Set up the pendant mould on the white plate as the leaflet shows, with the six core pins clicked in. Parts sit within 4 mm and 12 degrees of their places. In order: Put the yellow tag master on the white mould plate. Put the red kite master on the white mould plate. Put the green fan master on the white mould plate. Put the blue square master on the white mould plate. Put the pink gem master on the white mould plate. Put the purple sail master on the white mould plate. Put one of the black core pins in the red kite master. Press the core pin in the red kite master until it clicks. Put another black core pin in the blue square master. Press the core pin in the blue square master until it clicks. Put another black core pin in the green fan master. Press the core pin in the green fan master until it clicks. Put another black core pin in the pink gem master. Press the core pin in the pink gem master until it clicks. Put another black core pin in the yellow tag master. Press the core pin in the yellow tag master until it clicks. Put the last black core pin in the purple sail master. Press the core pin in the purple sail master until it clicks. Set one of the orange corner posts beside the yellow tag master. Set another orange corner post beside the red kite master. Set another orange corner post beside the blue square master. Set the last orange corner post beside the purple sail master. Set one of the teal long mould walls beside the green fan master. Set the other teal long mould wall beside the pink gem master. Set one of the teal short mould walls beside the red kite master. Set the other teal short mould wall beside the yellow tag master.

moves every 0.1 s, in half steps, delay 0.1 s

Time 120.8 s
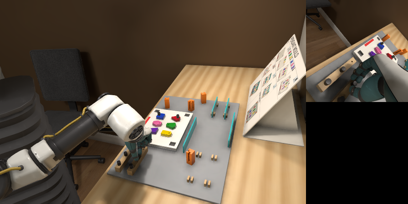C529 R468629394500600499505501600010t515534625i524559626m507560625r490541566l479539559e399585334

Rt500505500i500494500m500495500
Rt499500500i500493500m500497500
Rt500505497i499497498m500498498
Rt501511496i499497498m499496497r500500497l500500498
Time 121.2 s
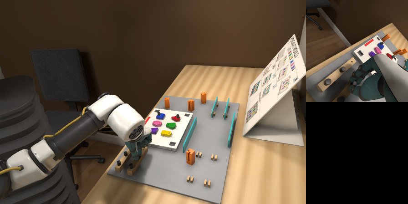C529 R468629394500600499505501600005t515535625i524553626m507557626r490541566l479539559e399585334

R499494503t502516494i499497497m499494496l501500497
R499478503t501510497i499498499m500496498
R501458502t501508498i499497499m500495498r500500497l501501497
R505444509i499496499
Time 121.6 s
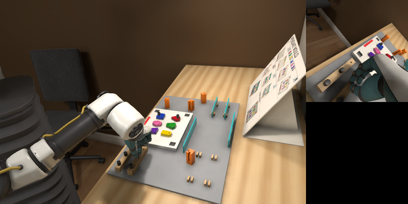C529 R468627394500600499505501600003t516538624i524554625m506558625r490541563l479539557e399585334

R513440521r500500497l500500498
R536456549500502500500r500500497l500500498
R558476578t501509497l500500498
R571490598m500494497r499501497l500501498
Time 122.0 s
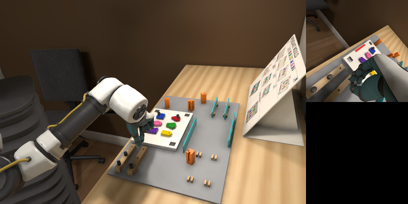C529 R472617399500600500505500600003t516538624i524554625m506558625r491540559l479540554e404584336

R574496602t501510496l500501498
R573498598t501511496i498495498m500493497
R570498597r500501499l500501499
R564498588t501512496i498494498m499492497
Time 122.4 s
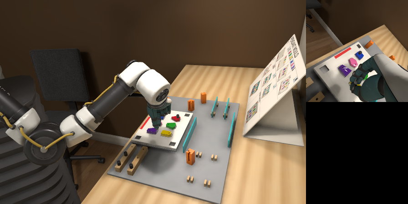C529 R487617419499600500505501600002t516538624i524554625m507558625r490541557l478541552e415590368

R555500576501500497500r500502499
R536512551
R520520529
R506516513499500498500
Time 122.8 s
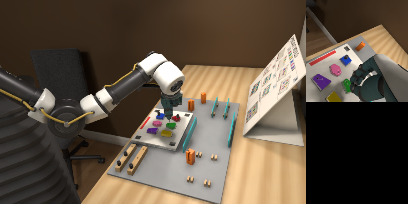C529 R497619433499600500505500600002t516538624i523553625m506557625r490543556l478541551e424583387

hold
R498498501
hold
hold
R492498503505500503500
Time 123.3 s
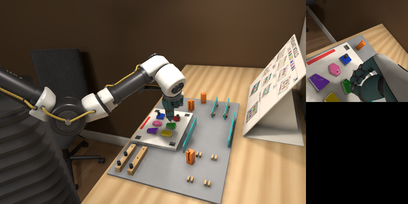C529 R498621433500600500505500600002t516538624i523553625m506557625r490543556l478541551e424582389

R487498504508500506500
R487500504509500508500
R491500503508500504500
R494502502t500512496
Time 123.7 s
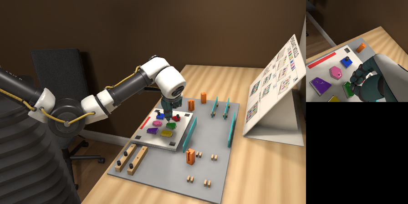C529 R496621434496600505505496600002t516538624i523553625m506557625r490543556l478541551e424583387

R496502501
R496502501
R496504501
R496506501
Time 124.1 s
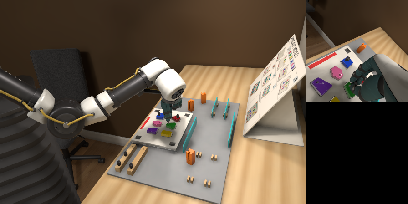C529 R496622434496600506505494600002t515538624i523553625m506557625r490543556l478541551e424583387

R498504501
R498502501
hold
hold
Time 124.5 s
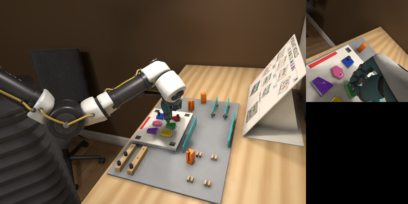C529 R496623434496600506505494600002t515538624i523553625m506557625r490543556l478541551e423583387

R498502501
R498506501
R496512501
R496518499
R496516499
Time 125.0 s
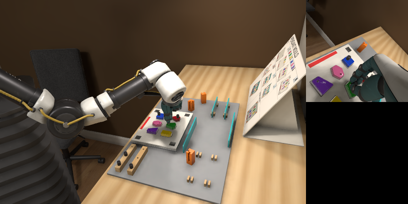C529 R496625434497600506505494600002t515538624i523553625m506557625r490543556l478541551e424583387

hold
R497500499
R497496499
R498494501
